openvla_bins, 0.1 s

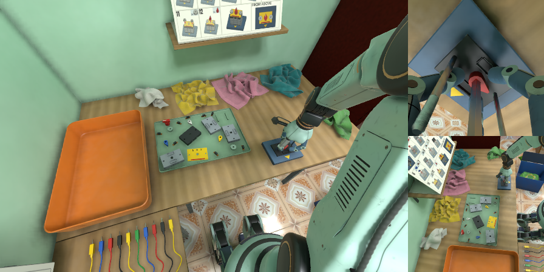R 345 43 686, -3 57 82, 85 -42 32, 31, tips 0 -23 146, 21 12 146, -21 12 146. Base. Camera 633, 0 -56 -83

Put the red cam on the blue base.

128 123 121 128 123 121 56 128 128 128 127 127 128 129 128 129 128 128 128
